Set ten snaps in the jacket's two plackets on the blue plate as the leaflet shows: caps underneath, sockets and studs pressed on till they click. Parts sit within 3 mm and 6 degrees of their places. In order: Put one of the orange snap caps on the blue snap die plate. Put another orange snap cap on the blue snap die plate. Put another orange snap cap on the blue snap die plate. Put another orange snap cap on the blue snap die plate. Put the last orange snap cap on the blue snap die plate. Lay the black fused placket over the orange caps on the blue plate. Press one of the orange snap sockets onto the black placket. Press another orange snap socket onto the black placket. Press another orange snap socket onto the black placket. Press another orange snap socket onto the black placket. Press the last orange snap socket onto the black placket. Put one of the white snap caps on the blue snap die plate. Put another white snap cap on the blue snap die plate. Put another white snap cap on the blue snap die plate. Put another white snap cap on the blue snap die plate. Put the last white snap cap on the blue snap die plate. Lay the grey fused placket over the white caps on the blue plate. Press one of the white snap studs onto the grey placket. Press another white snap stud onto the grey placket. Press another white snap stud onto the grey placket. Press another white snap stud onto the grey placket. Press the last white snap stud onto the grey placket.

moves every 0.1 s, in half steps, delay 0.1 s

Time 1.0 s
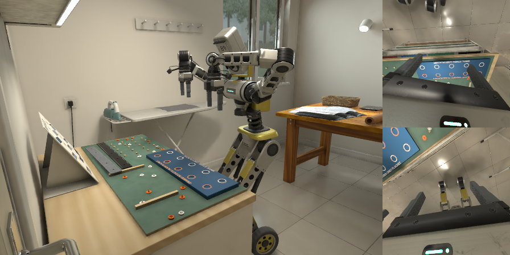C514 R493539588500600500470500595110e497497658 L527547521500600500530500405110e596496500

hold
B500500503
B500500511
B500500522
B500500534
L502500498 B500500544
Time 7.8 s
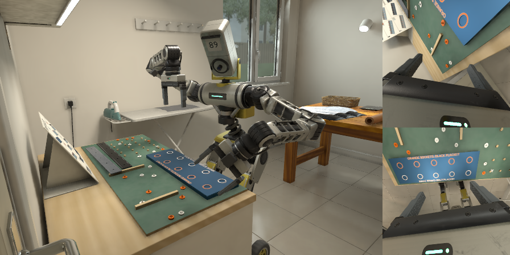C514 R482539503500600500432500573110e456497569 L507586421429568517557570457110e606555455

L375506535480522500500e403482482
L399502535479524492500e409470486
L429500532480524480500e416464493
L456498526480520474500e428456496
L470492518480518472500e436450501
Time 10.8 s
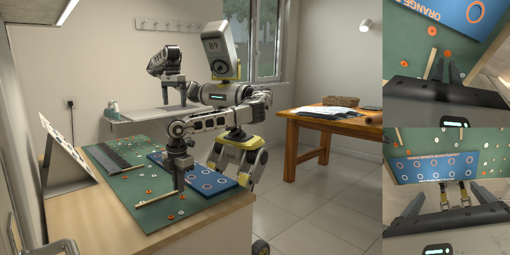C514 R482539503500600500432500573110e456498569 L487600430500600500569500427014e554539455

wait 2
L508516505
L513532511500498500500e517504493
L511534509e508508495
L504524502
L500514500
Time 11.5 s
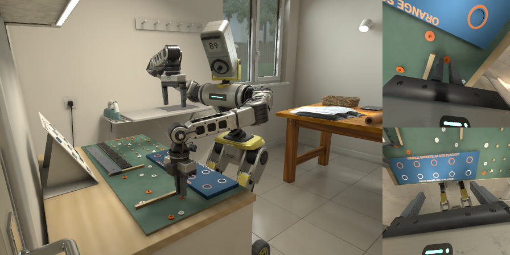C514 R482539503500600500432500573110e456498569 L489606431500600500569500428014e557540454

L500504498
L500500500
L500500500500500500486
hold
hold
hold
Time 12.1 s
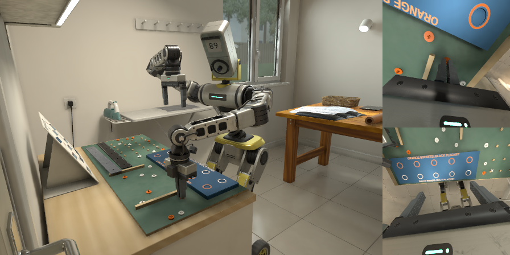C514 R482539503500600500432500573110e456498569 L489607431500600500569500428004e557541454

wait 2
L500478500
L504456502
L523444510
L544448520
L562464527
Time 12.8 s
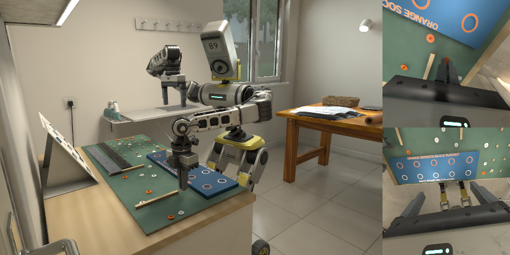C514 R482539503500600500432500573110e456498569 L492598432500600499569500428004e560538453

L572486532e580486483
L568506530e571496488
Re500498500 L556520525e557502493
L537528515502500498500
L517522508
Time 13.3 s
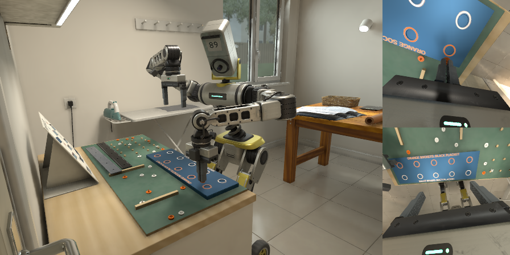C514 R482539503500600500432500573110e456497569 L508597440500600500569500428004e579535449

L508514503
hold
hold
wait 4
L505508506
L509514511
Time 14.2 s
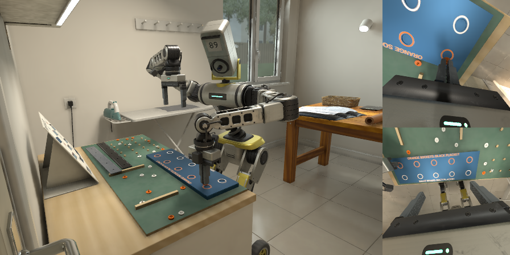C514 R482539503500600500432500573110e456497569 L510600440500600500569500428004e581537449

L507516509
L504512502
L502510500
L500508500
hold
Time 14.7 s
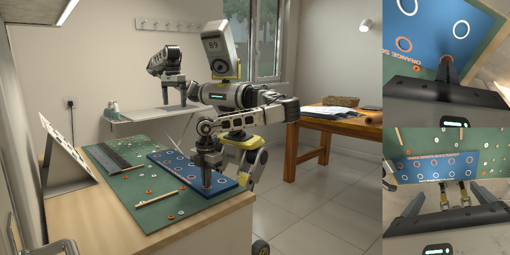C514 R482539503500600500432500573110e456497569 L511603442500600500569500428004e582538449

hold
R491488513 L500502500500500500510
R481480533
R465484559
R453494580
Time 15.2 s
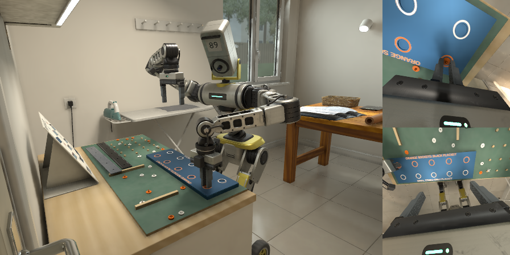C514 R479537507500600500432500573110e454497572 L511604442500600500569500428014e582538449

R446498592
R446500594 L500496500
R446500594e472518596 L500476500
R448508590502498500500e478522594 L494458499
R459540575 L471456506
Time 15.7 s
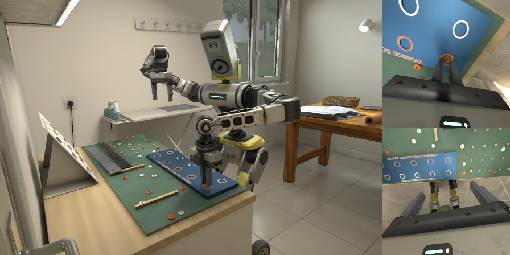C514 R465537532500600499432500573110e443500595 L511601442500600500569500428014e582538449

R469576552 L443466511
R479598532 L425482514e429490508
R486604523 L420496515e425494514
R493606515 L431514514e426500516
R493608511 L443524511e444512515
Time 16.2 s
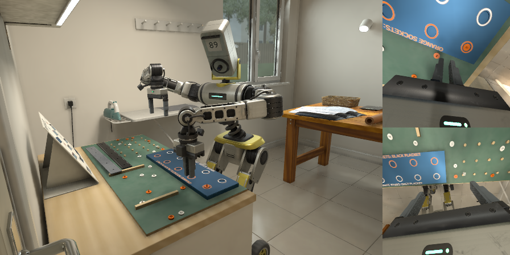C514 R458559543500600500431500572110e438512611 L495595445500600500569500428014e568535451

R493604507 L463524505e463512511
R497604506e489542507 L484524503
R500590504e492534501 L494514501
R500568502e494524501
R500538502e498514500
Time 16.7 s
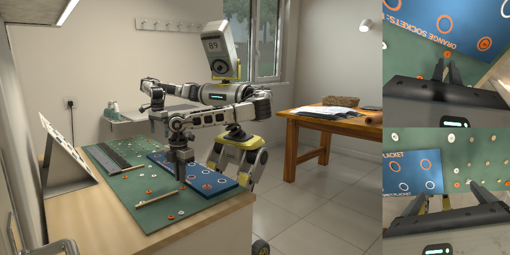C514 R457585545500600500431500572110e435524613 L488600446500600500569500428014e559537453

R500512500
hold
hold
hold
R500500500500498500500 L506516503
L509532507
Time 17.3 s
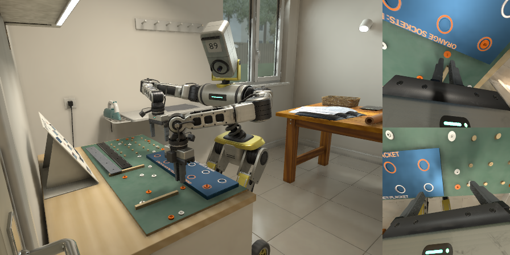C514 R457589545500600500431500572110e434525613 L488600446500600500569500428014e559537453

L508536505
L502528502
hold
hold
L500500500
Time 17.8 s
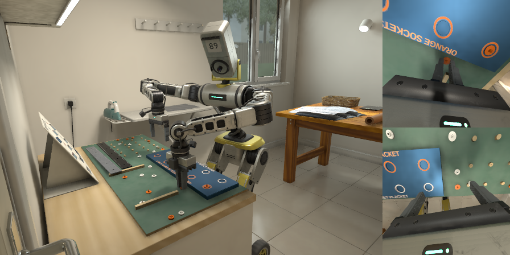C514 R457589545500600500430500572110e434525613 L489607447500600500569500428014e560540453

L500500500500498500486
hold
L500500500500500500500
hold
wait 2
L500478500
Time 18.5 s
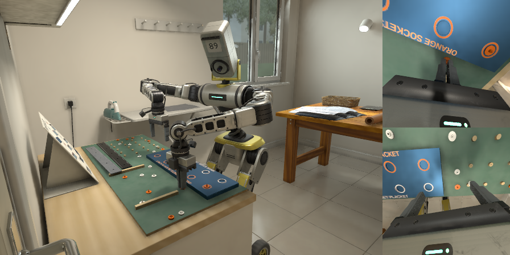C514 R457589545500600500430500572110e434525613 L489607447500600500570500428005e560540453

L502456504
L512442525
L522448546
L529474557
L527504557
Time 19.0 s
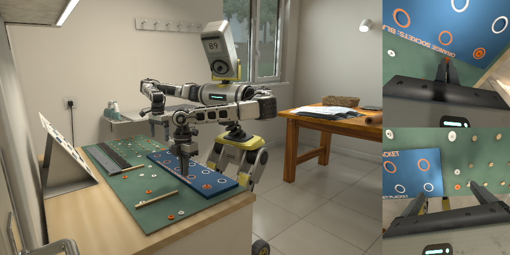C514 R457589545500600500430500572110e434525613 L492596454500600500570500428005e563536452

L519522538
L510524519
L503516506
hold
hold
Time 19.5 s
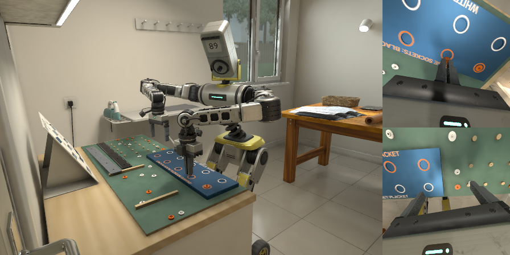C514 R457589545500600500430500572110e434525613 L496600461500600500570500428005e567537451

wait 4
L505506506e506496499
L511512511e508498499
R500500500 L509514507e506502499
L502514502
L500510500
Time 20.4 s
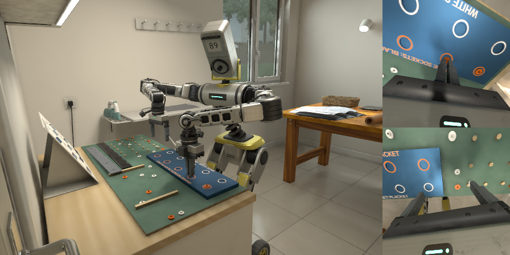C514 R457589545500600500430500572110e434525613 L497602462500600500570500428005e568537451

L500508500
L500506500
hold
hold
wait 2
L500500500500500500510
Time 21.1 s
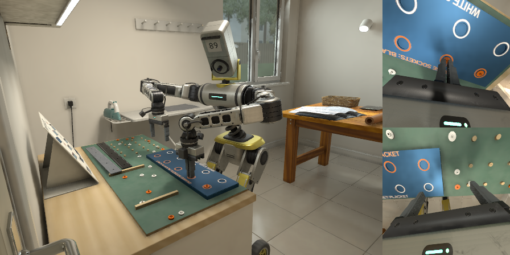C514 R457588545500600500430500572110e434525613 L497604462500600500570500428005e567538451

L500500500500500500509
hold
hold
L500488500500500502500
L500466500498502502500
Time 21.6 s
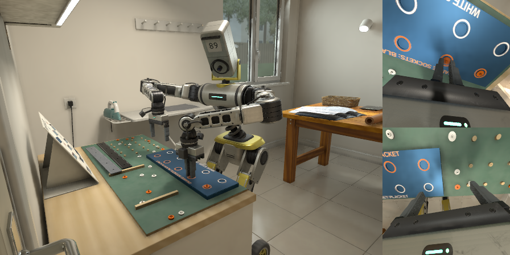C514 R457588545500600500430500572110e434525613 L497604462500600500570500428014e567538451

L485452493496504504500
L458452478496506506500
L437466466493508507500
L423484461493508509500
L419496459493508509500e440494521
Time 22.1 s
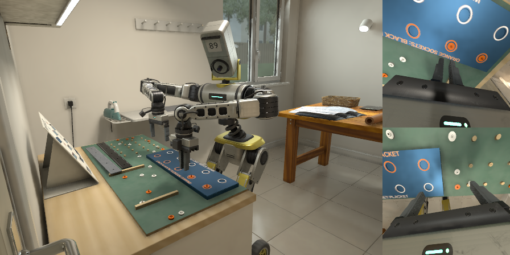C514 R457588545500600500430500572110e434525613 L489594458496600496566500425014e563534452

L417500457491508509500e440498525
L417500457491508509500e437508529
L417502459493508509500e435512535
L423508459493508509500e436510539
L431520464491508509500
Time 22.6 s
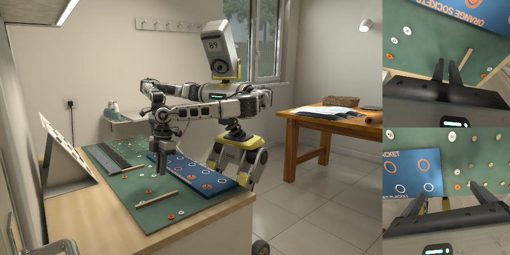C514 R457588545500600500430500572110e434525613 L467593447487599491561500421014e546535459

L448528473491506509500
L469530483493504507500
L487524493496504506500
L496510498498502504500
hold
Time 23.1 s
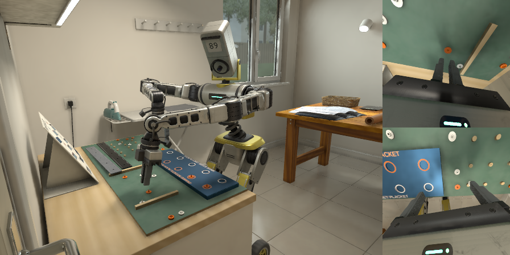C514 R457588545500600500430500572110e434525613 L456599441481597486556500417014e536540466

hold
hold
hold
L506518503
L510536505
L508538505
